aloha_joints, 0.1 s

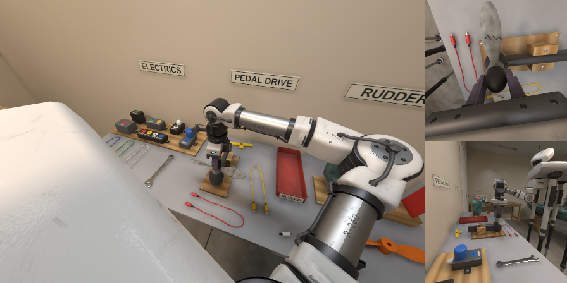R joints 12 106 -86 113 -74 88 -17, 547 319 149, 0 -1 -100, 88 47 0, 38. Torso joints 600. Base. Camera 234 57 601, 57 51 -64, 67 -74 0
[0.212, 1.843, -1.500, 1.981, -1.292, 1.538, -0.290, 0.35, 0.600, 0.000, 0.000, 0.000]

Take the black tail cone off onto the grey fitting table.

[0.215, 1.870, -1.490, 1.975, -1.263, 1.537, -0.151, 0.00, 0.600, 0.000, 0.000, 0.000]
